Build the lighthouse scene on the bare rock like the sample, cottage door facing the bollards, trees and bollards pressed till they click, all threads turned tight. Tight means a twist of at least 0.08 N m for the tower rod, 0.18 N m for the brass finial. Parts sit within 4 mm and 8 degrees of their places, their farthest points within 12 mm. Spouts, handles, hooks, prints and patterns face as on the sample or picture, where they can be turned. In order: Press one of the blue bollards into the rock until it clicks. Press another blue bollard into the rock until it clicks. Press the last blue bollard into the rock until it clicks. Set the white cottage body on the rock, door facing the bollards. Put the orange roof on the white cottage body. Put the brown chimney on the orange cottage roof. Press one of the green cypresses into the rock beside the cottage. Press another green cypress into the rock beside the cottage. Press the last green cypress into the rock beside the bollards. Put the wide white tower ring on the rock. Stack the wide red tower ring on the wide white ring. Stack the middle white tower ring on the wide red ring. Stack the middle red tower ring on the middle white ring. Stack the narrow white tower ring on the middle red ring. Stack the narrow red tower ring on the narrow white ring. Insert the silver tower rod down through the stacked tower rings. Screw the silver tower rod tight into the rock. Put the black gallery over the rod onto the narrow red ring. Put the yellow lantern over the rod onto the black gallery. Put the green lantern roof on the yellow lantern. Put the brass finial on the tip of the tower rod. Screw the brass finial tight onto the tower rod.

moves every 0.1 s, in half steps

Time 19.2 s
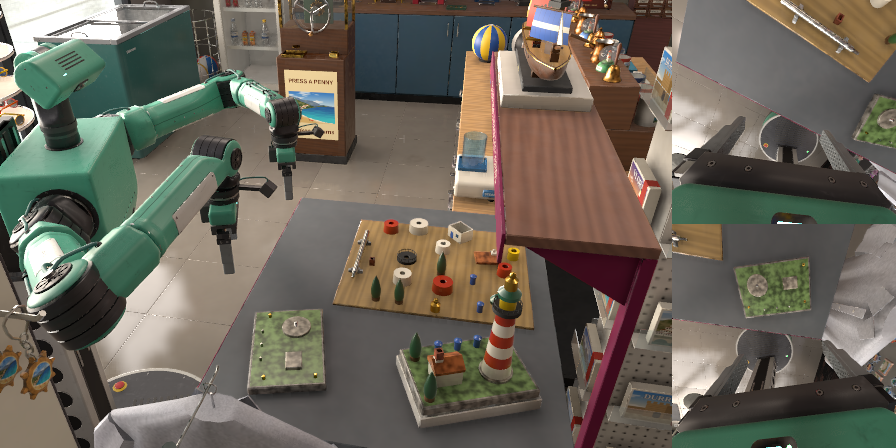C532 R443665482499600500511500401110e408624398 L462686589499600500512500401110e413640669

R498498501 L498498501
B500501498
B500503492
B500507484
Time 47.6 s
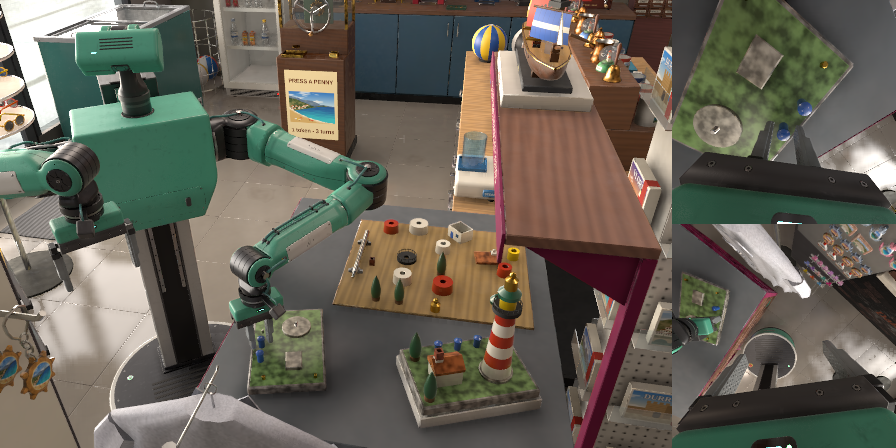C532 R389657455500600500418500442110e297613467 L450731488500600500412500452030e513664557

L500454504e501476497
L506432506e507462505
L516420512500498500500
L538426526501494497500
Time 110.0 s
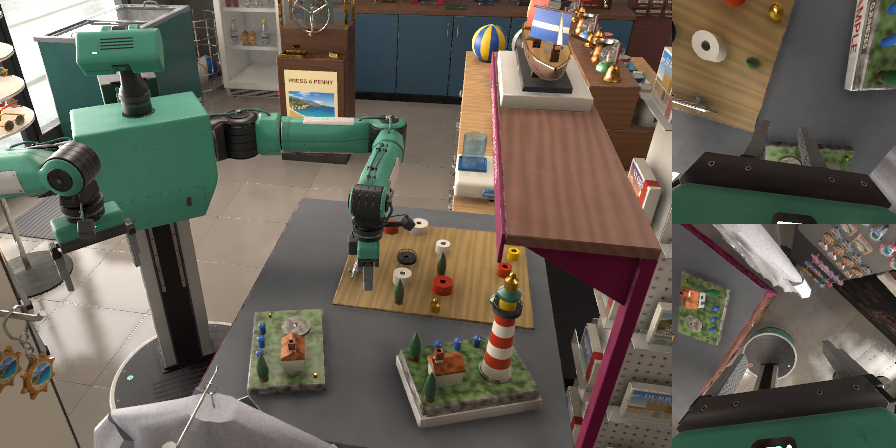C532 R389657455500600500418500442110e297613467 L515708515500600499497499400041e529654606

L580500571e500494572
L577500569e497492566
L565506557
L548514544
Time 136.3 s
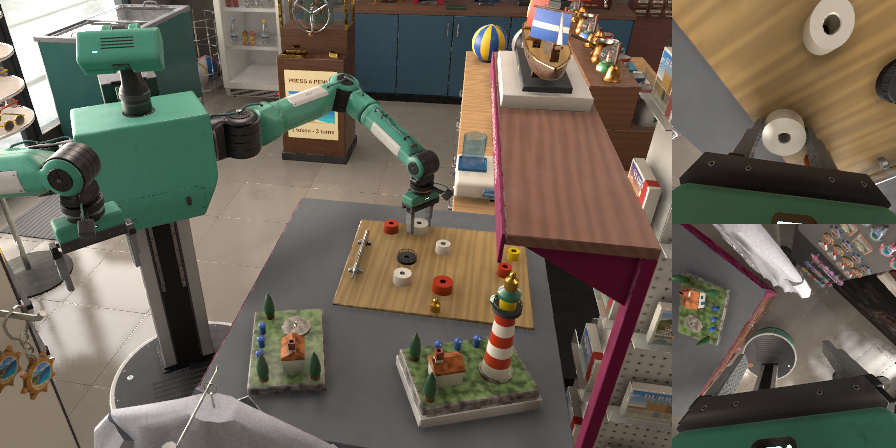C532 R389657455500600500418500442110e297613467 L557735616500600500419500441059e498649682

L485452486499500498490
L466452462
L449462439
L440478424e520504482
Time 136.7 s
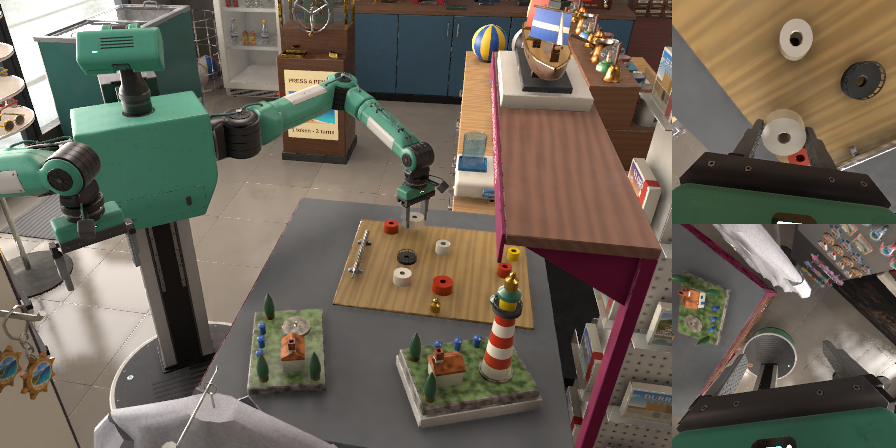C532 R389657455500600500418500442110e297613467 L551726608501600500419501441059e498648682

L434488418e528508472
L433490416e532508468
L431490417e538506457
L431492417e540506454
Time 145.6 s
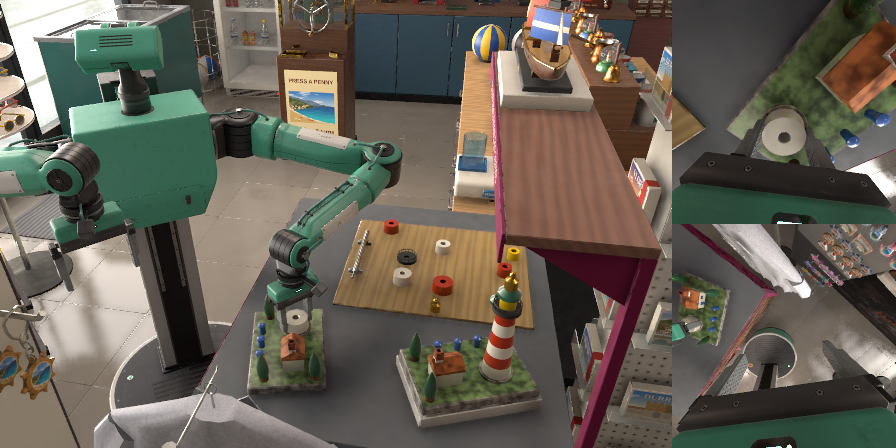C532 R389657455500600500418500442110e297612467 L470731503500600500419500441057e524661579

L498500501500500500515
hold
hold
hold
L499494503
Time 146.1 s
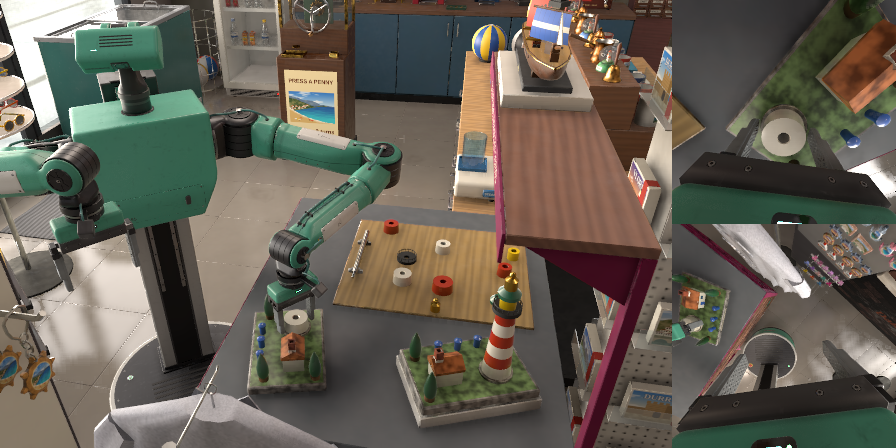C532 R389657455500600500418500442110e297612467 L470731503500600500419500441072e524661579

L499476503
L501454502
L508436507
L521430513
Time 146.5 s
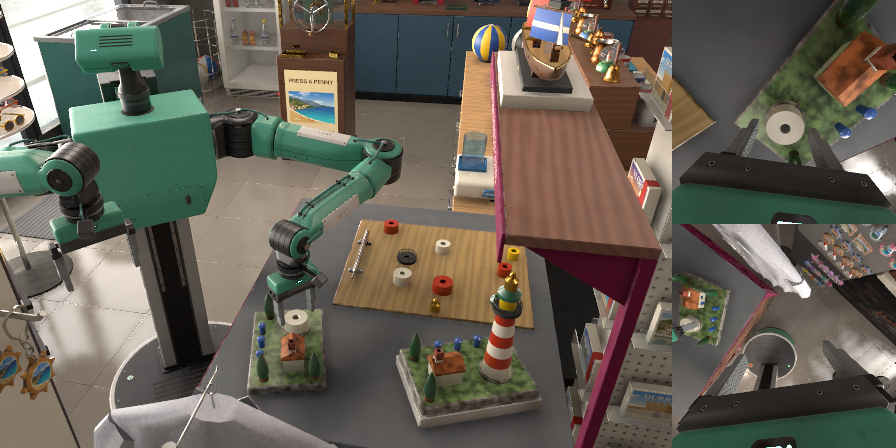C532 R389657455500600500418500442110e297612467 L471723504500600500419500441072e524658580

L552448526e514470545
L580472535
L596492542
L597500544
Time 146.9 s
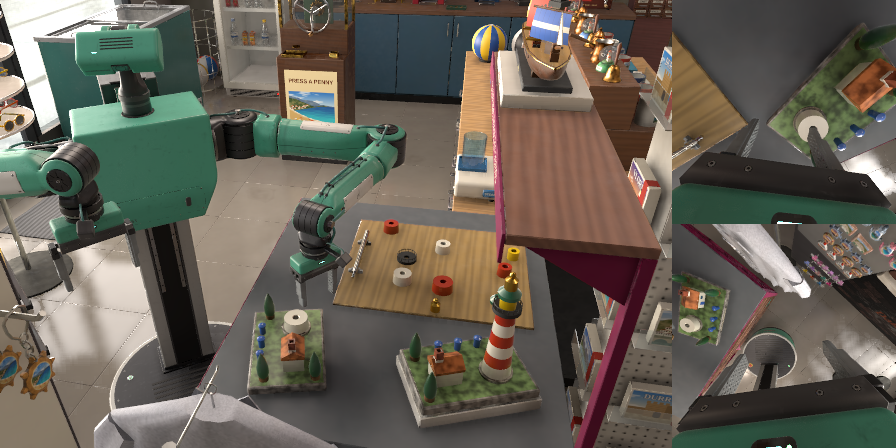C532 R389657455500600500418500442110e297613467 L486716510500600500419500441072e528654594

L597506544
L596504542e504496567
L596504542e502490563
L594504543
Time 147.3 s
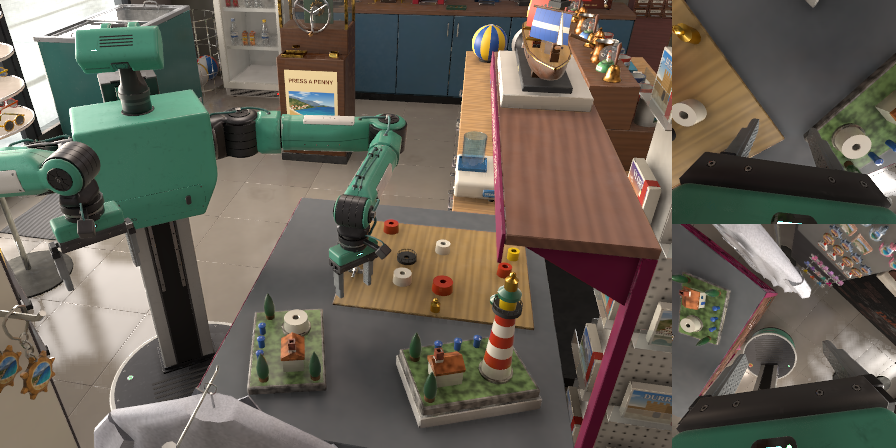C532 R389657455500600500418500442110e297612467 L507717519500600500419500441072e529653610

L595506545
L596504542
L597504541
L596504542
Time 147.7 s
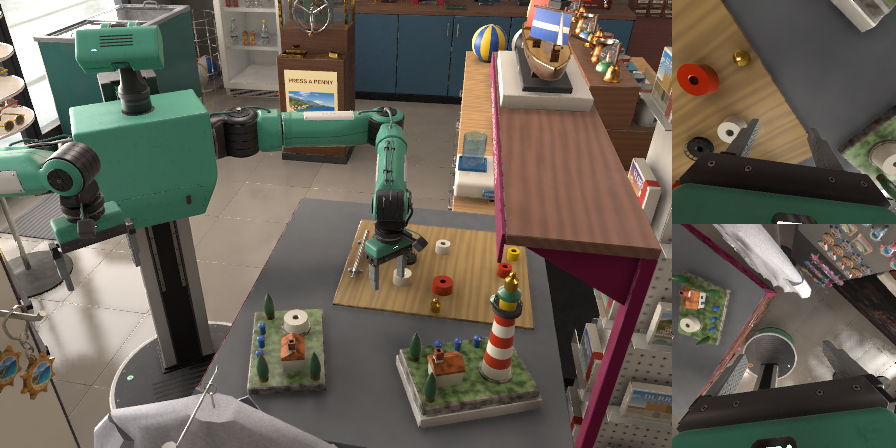C532 R389657455500600500418500442110e297612467 L529719528500600500419500442072e528653622

L596504542
L596502542
L594502543
L591504542
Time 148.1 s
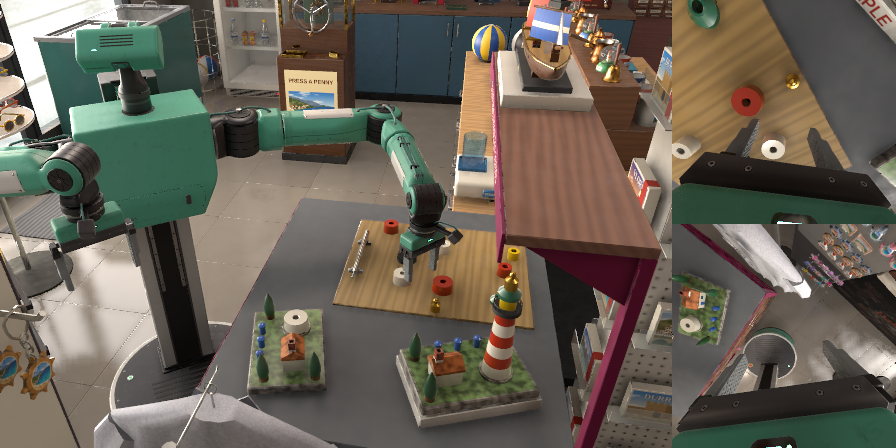C532 R389657455500600500418500442110e297612467 L550720537500600500419500441072e527653628

L577510534
L558518524e503496494
L533528513
L513530506
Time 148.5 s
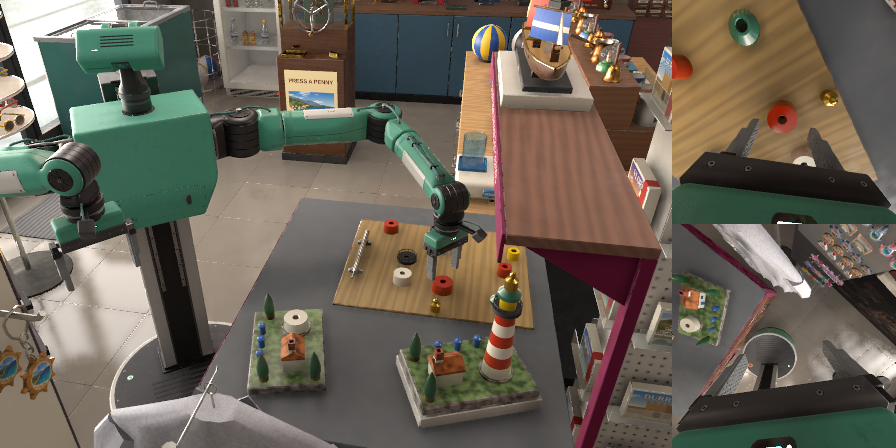C532 R389657455500600500418500442110e297612467 L564725543500600500419500441072e527653628

L500522504500498500500
hold
hold
hold
hold
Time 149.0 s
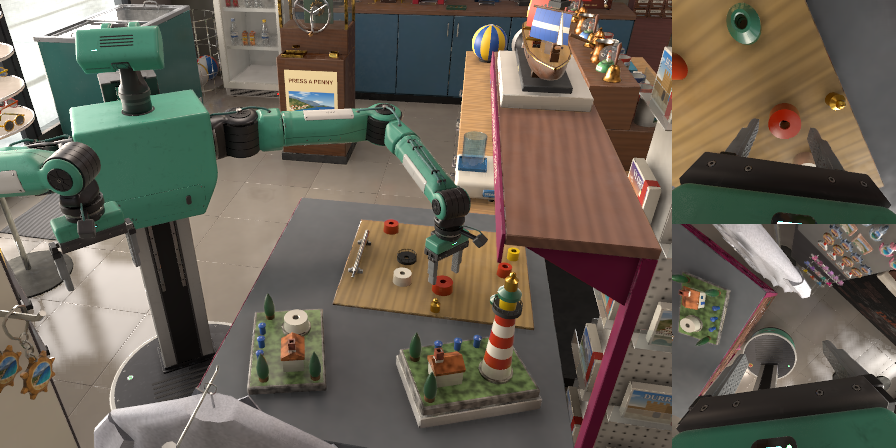C532 R389657455500600500418500442110e297612467 L564728543500600500419500441072e527654628

hold
L497496499
L495496499
hold
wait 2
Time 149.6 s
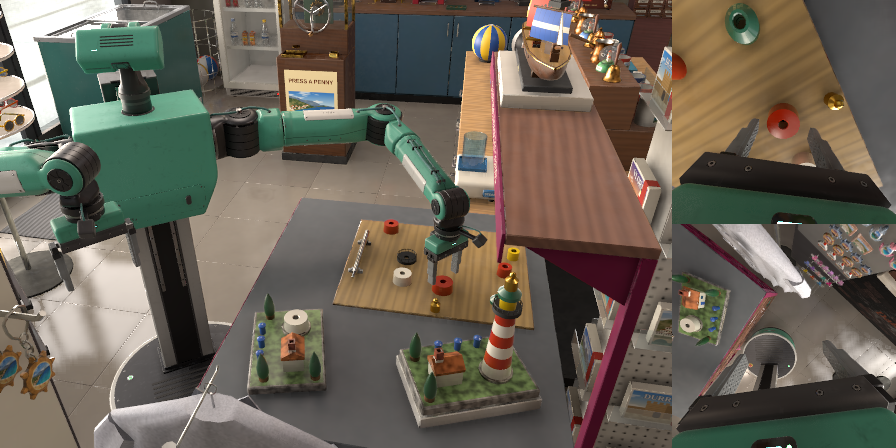C532 R389657455500600500418500442110e297612467 L564728543500600500419500441072e527654628

L498516501
L497534499
L497540499
L498534501
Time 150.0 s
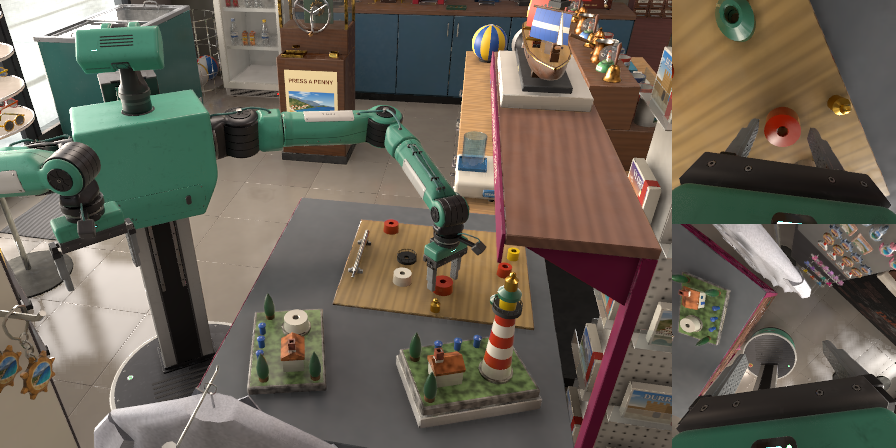C532 R389657455500600500418500442110e297612467 L563734543500600500419500441072e528655627

L498518501
hold
hold
L497496502500500500477
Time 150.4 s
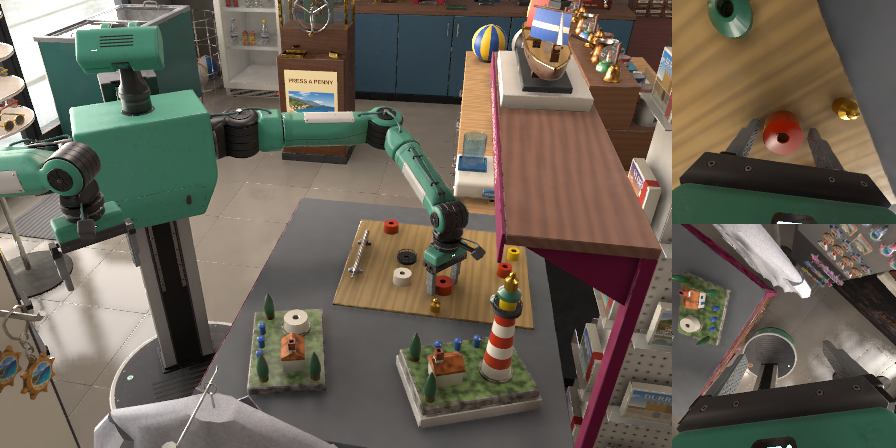C532 R389657455500600500418500442110e297612467 L563736543500600500419500441072e528656626

hold
L498498501
hold
L497494499
L496474500
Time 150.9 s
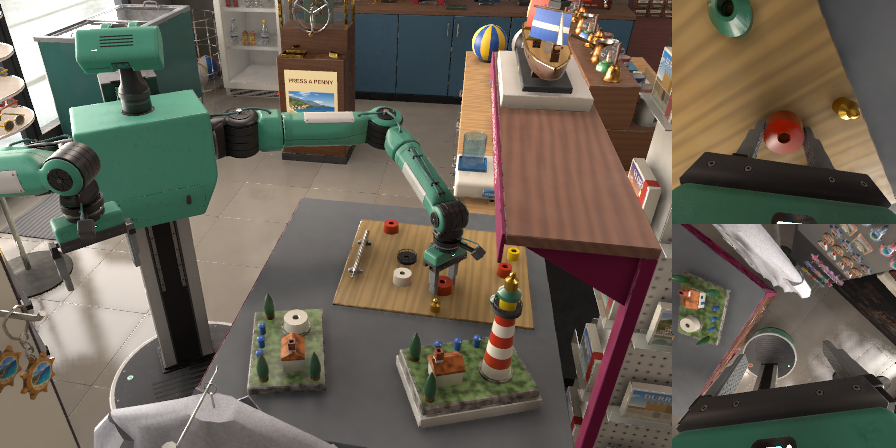C532 R389657455500600500418500442110e297612467 L563736543500600500419500441054e528656626

L489454497499500498490
L462448487
L432452474
L410464464
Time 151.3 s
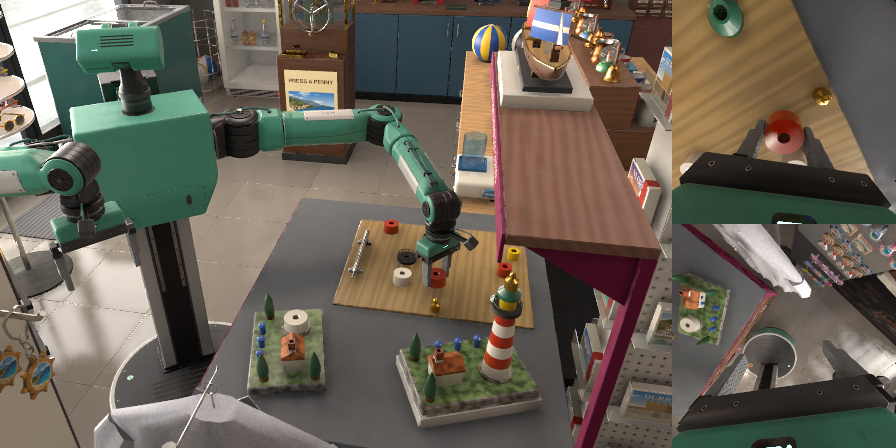C532 R389657455500600500418500442110e297612467 L556727540500600500419500441054e527654628

L398476459
L394482457
L395482459e506494466
L395484459
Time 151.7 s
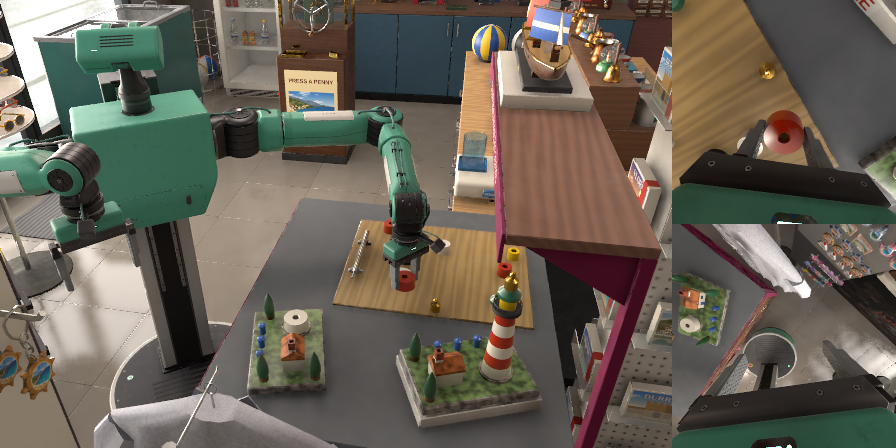C532 R389657455500600500418500442110e297612467 L534723531501600500419500441054e528654624

L395482459
L394484457
L396482456
L395482459
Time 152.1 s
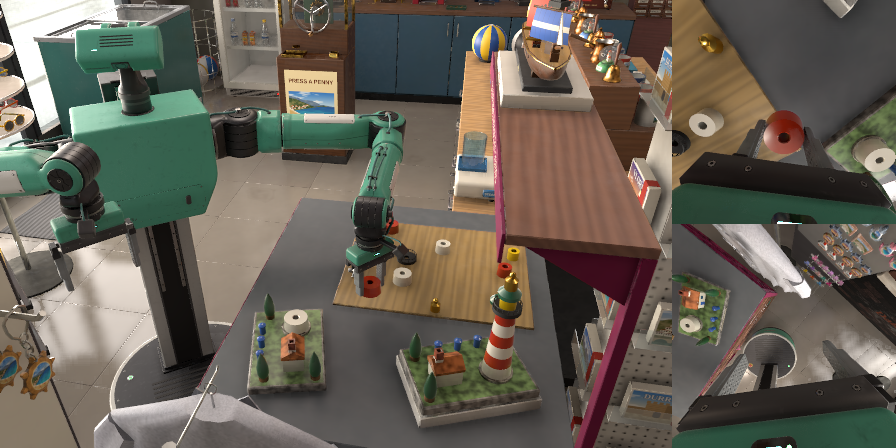C532 R389657455500600500418500442110e297612467 L512720521500600500419500441054e529654613

L395482459e499498427
L395484459e497494423
L397482458
L397484458
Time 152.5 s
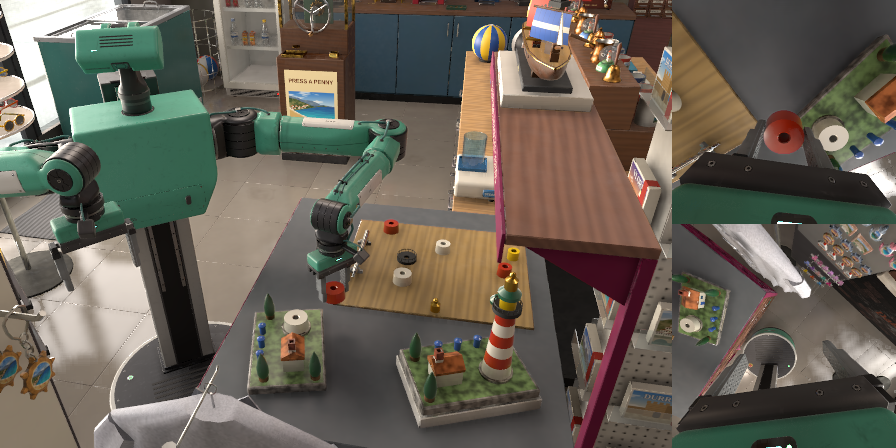C532 R389657455500600500418500442110e297612467 L490717512500600500420500441054e528654597

L401486460
L414492467
L434502473
L461520485
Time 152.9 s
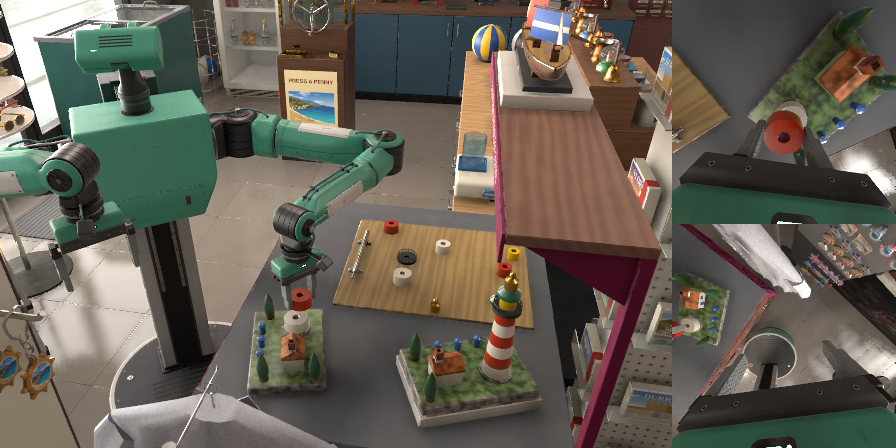C532 R389657455500600500418500442110e297612467 L472716504500600500419500441053e525655581

L483530494e493510481
L496522500
hold
L499500503
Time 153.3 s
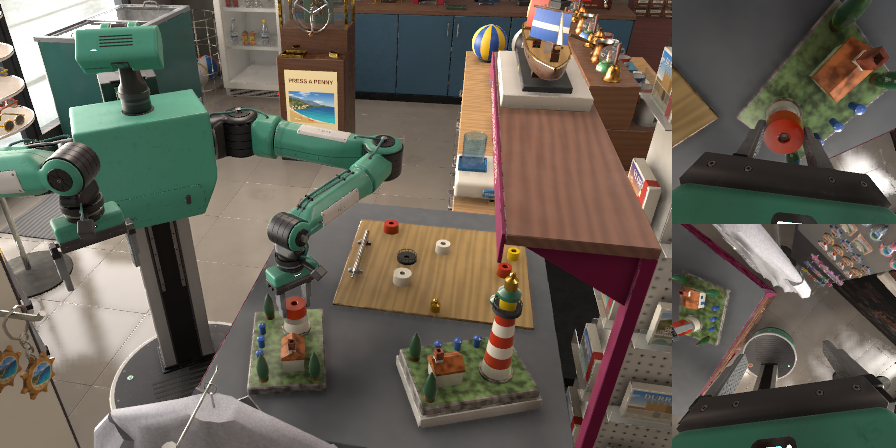C532 R389657455500600500418500442110e297612467 L470720503500600500420500441053e524657579

hold
hold
hold
hold
L499498503
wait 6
L500506500
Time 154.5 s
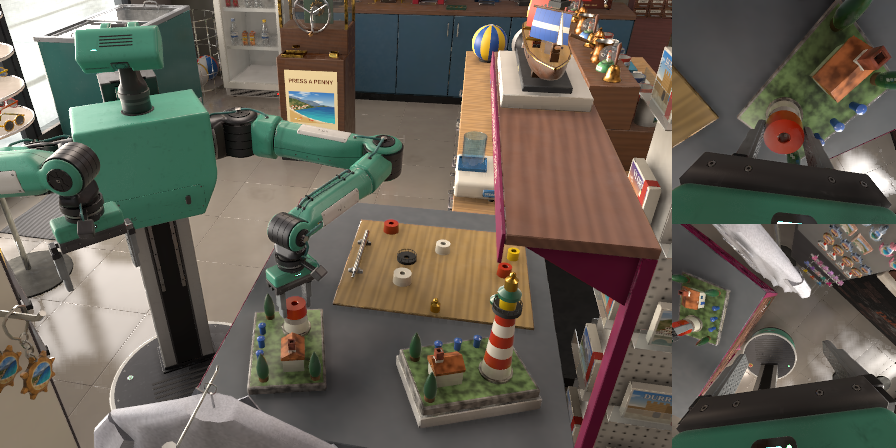C532 R389657455500600500418500442110e297612467 L470721503500600500419500441053e524657580

L500514500
L500516500
L498514501
hold
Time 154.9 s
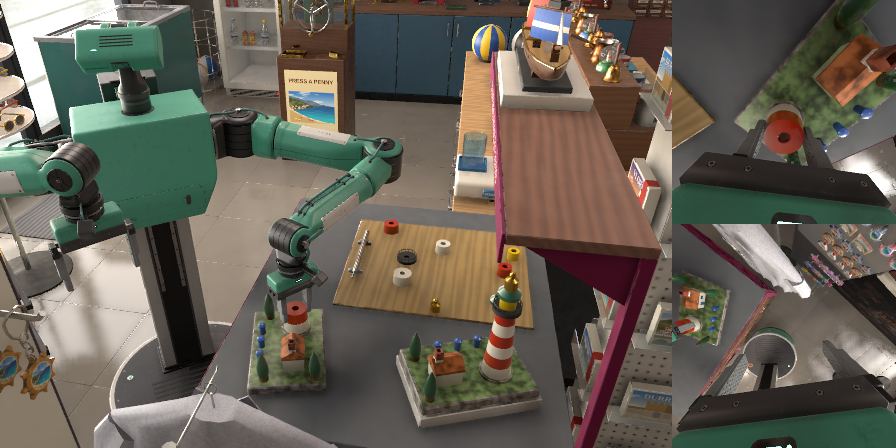C532 R389657455500600500418500442110e297612467 L470724503500600500419500441054e524658579

L498500501
hold
hold
L498500501500500500514
hold
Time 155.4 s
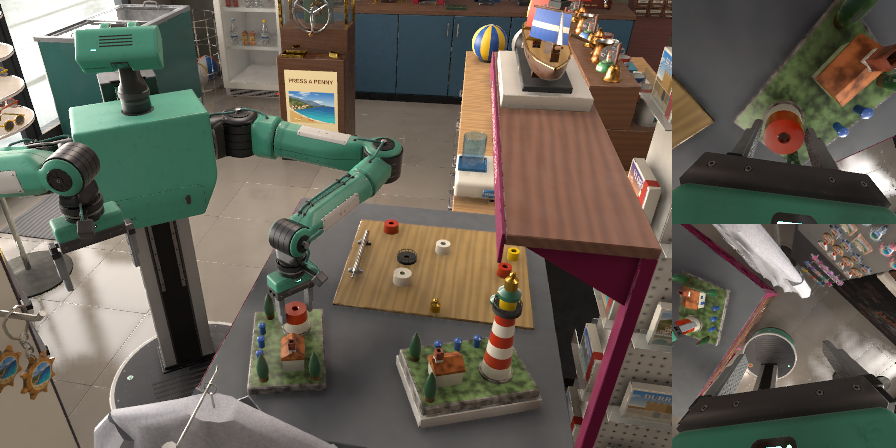C532 R389657455500600500418500442110e297612467 L470724503500600500419499441067e524658579

hold
hold
L498486501
L498464501
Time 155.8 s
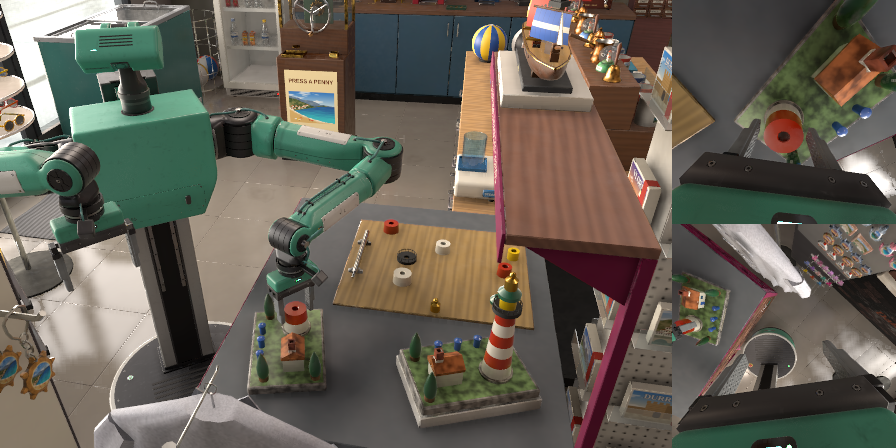C532 R389657455500600500418500442110e297612467 L470723503500600500419500441067e524658579

L504442507
L517428518
L540440533
L567472552e518484575
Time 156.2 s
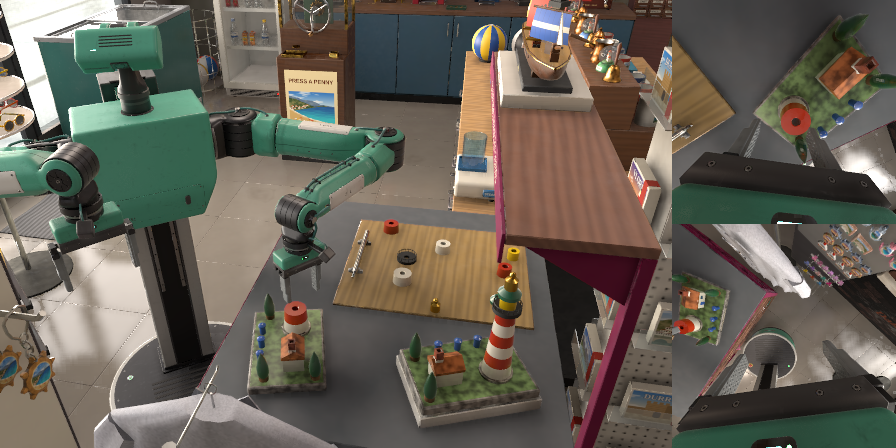C532 R389657455500600500418500442110e297612467 L476710508500600499419499441067e526653585

L585500564e518494596
L589512566e514496600
L587516567
L586514566
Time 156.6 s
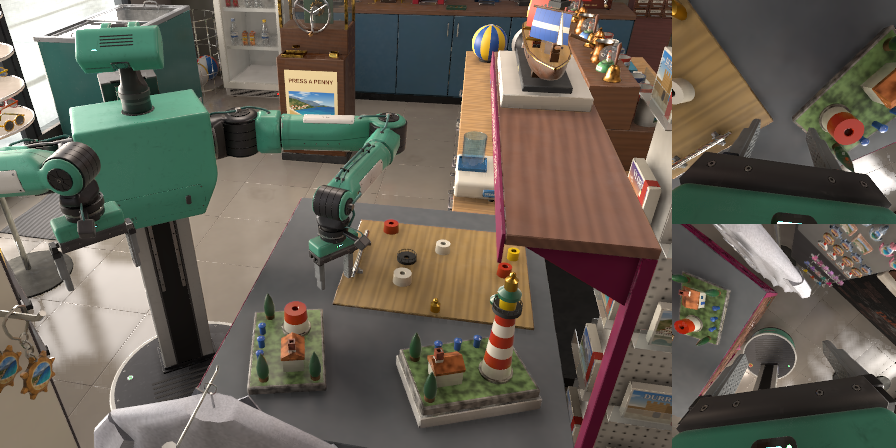C532 R389657455500600500418500442110e297612467 L496713522499600500419499441067e529652607

L588514565
L588516565
L586516566
L586514566
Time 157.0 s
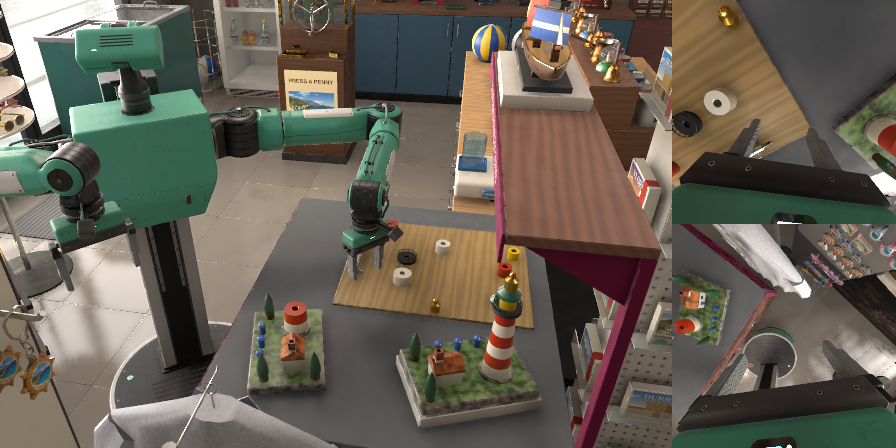C532 R389657455500600500418500442110e297612467 L515717536499600500419499441067e528653627

L586514566
L586514566
L579518561
L567520549
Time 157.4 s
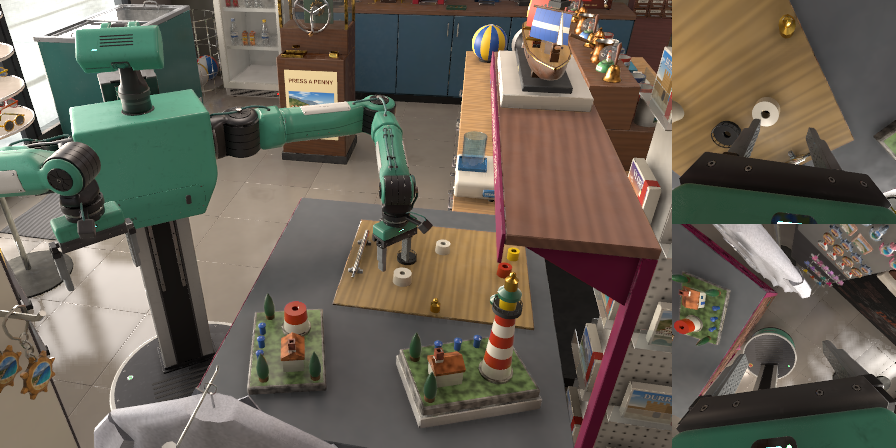C532 R389657455500600500418500442110e297612467 L533721549499600500419499441067e524652641

L546528536
L523536519
L507530508
L498514501
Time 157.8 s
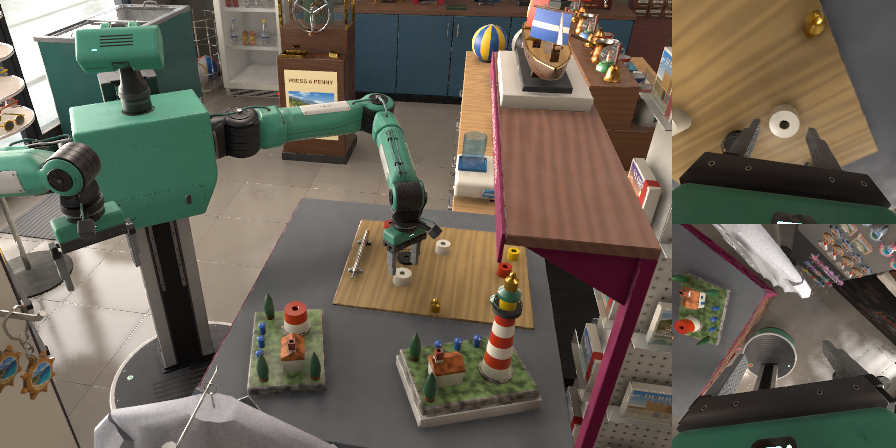C532 R389657455500600500418500442110e297612467 L538728553500600500419500441067e523652644

hold
hold
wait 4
L497496499
hold
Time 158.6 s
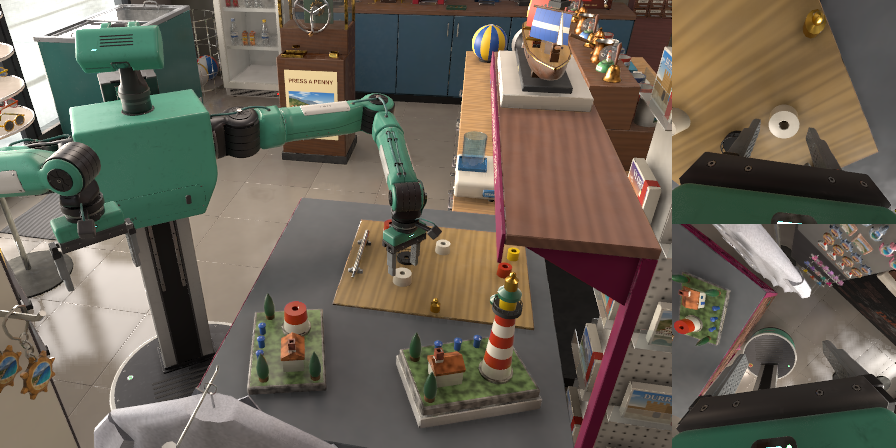C532 R389657455500600500418500442110e297612467 L538728553500600500419500441067e523652643

hold
hold
L498516501
L496534500
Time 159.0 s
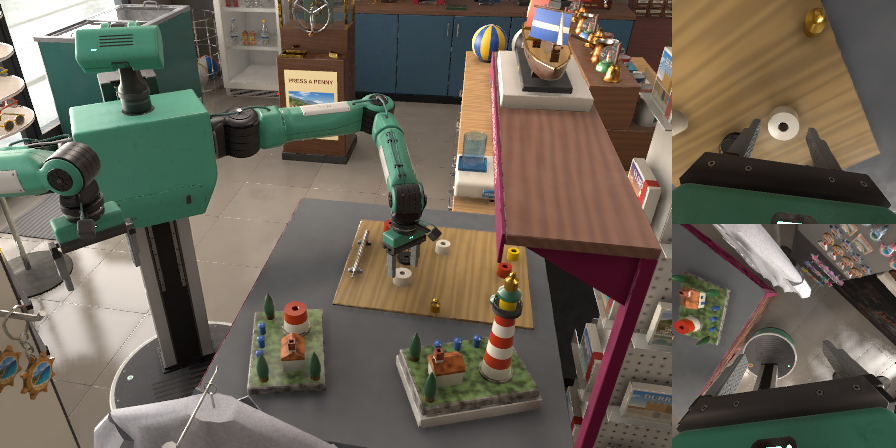C532 R389657455500600500418500442110e297612467 L538730553500600500419500441067e523652643

L497540499
L498534501
L497518502
L497504502
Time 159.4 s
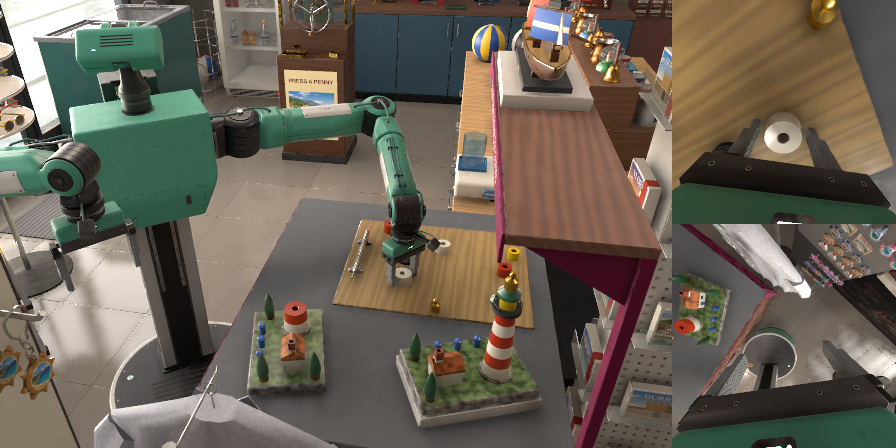C532 R389657455500600500418500442110e297612467 L538736553500600500419500441067e524653641

hold
L498498501500502500477
hold
hold
hold
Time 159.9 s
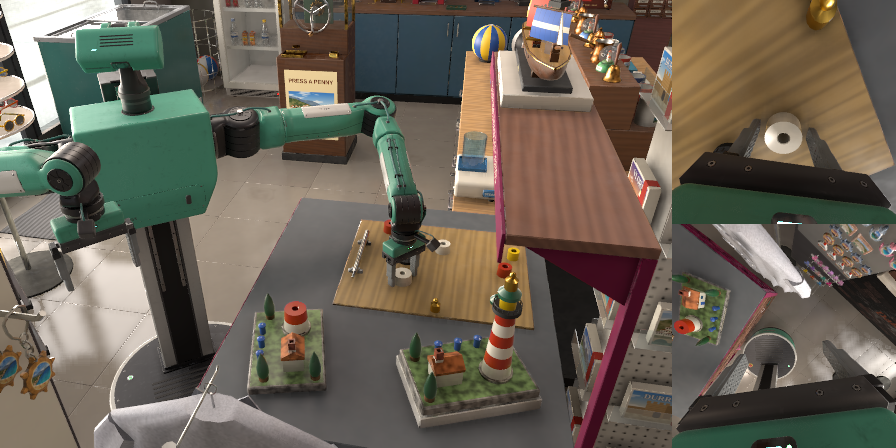C532 R389657455500600500418500442110e297612467 L538737553500600500419500441059e524653641

hold
hold
L496492500
L496474500
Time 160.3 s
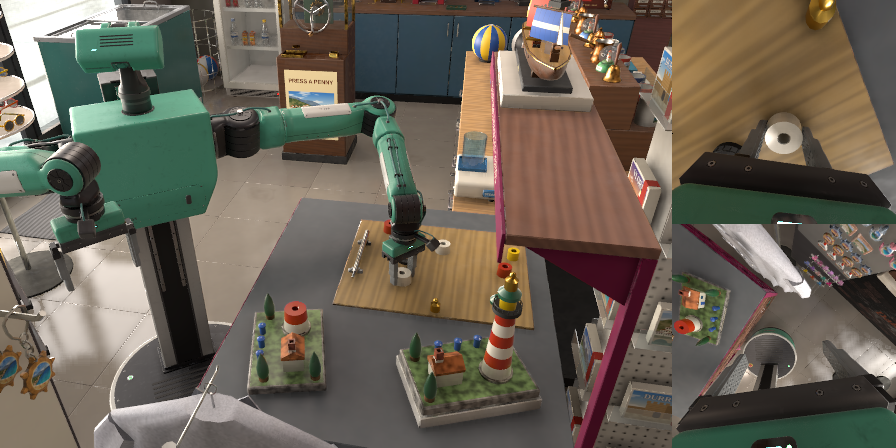C532 R389657455500600500418500442110e297612467 L538736553500600500419500442050e524653641

L492456498500500500490
L470446480
L446444462
L426456448e514500457
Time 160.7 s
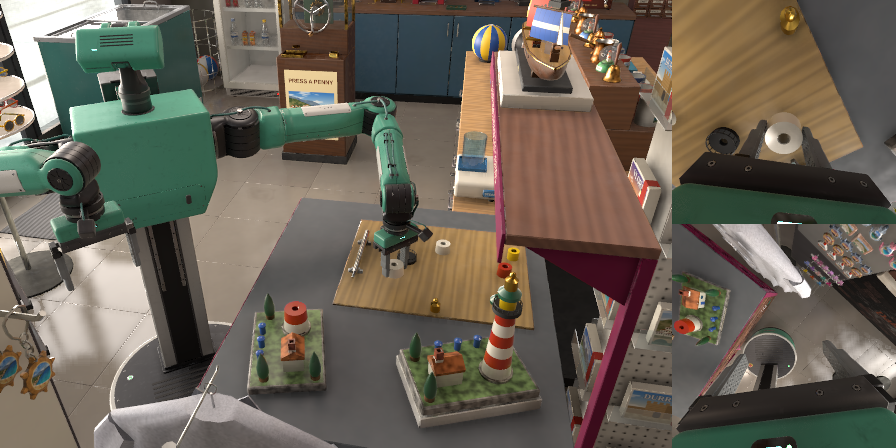C532 R389657455500600500418500442110e297612467 L530725547500600500419500441050e524653640

L416466442e518500443
L412472440e518498434
L412472440e514502425
L412472440500500500500
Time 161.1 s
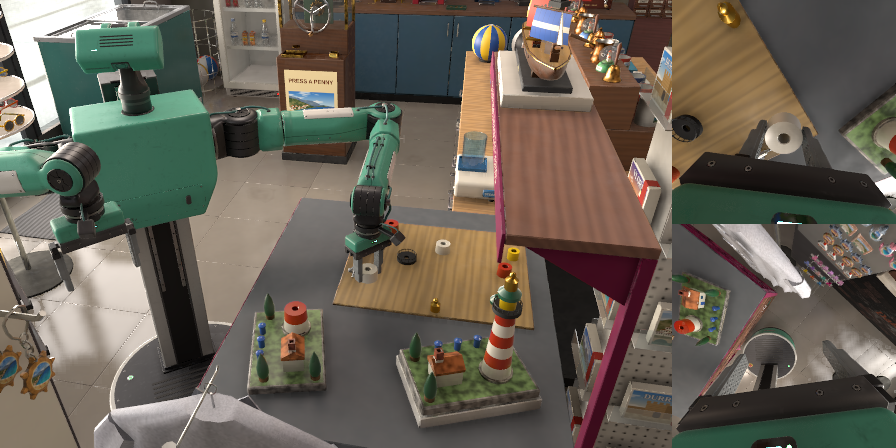C532 R389657455500600500418500442110e297612467 L512719533500600500419500441050e527652627

L410474441
L412472440
L412472440
L412472440
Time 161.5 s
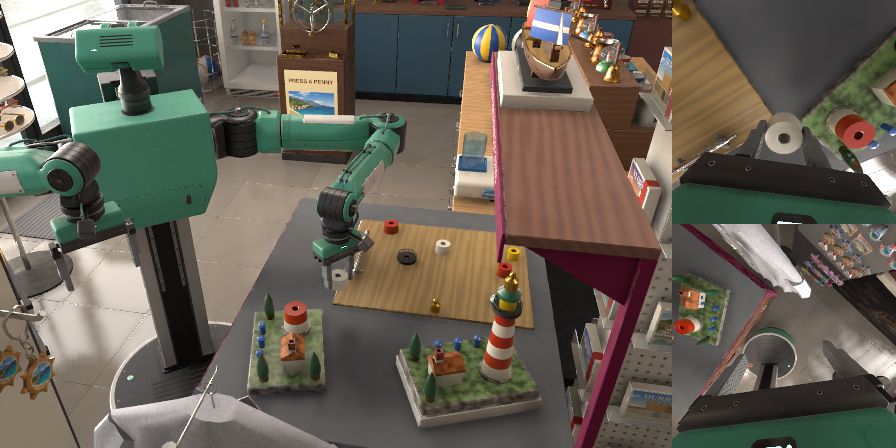C532 R389657455500600500418500442110e297612467 L493714520500600500419500441050e529653609

Re502502499 L412472440e494492397
L412472440e487486394
L416474442e481490400
L431486452
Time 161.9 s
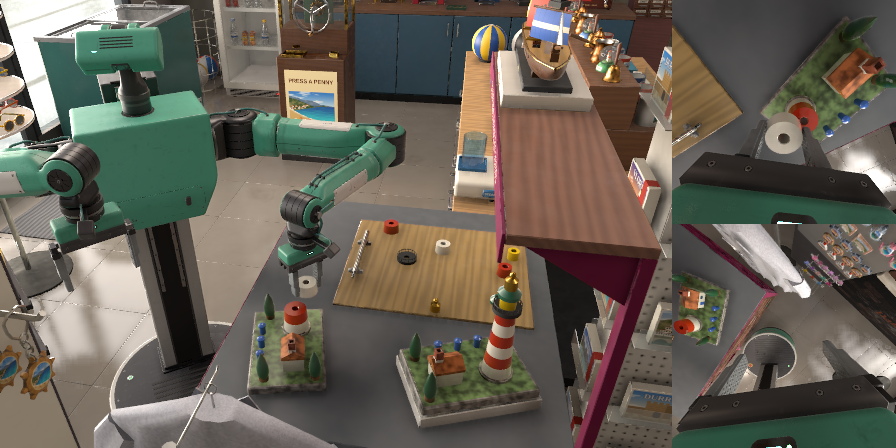C532 R389657455500600500418500442110e297612467 L475709507500600500419500441050e527651588

L449498464
L470518480
L486528492
L496522500
